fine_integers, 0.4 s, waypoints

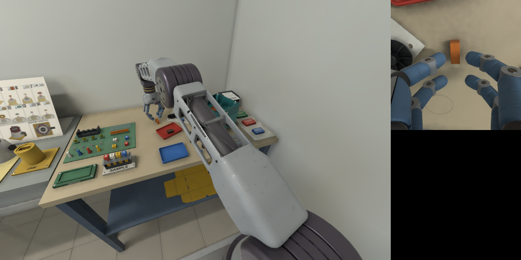R 1067 153 44, 0 0 -100, -24 97 0, 25, tips 18 -20 146, 18 21 147, -18 21 146, -18 -21 147. Base. Head -19 39. Camera 321 162 502, 74 -26 -63, -33 -94 0
106720,15296,4424,-3834,31172,-34,2524,1833,-2030,14639,1842,2094,14676,-1842,2070,14645,-1842,-2068,14702,0,0,0,-3342,6768

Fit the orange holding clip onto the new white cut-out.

106772,15268,3270,-3828,31171,-32,1128,1833,-1317,14639,1842,1300,14680,-1842,1277,14649,-1842,-1097,14705,-2,-41,2,-3411,6751
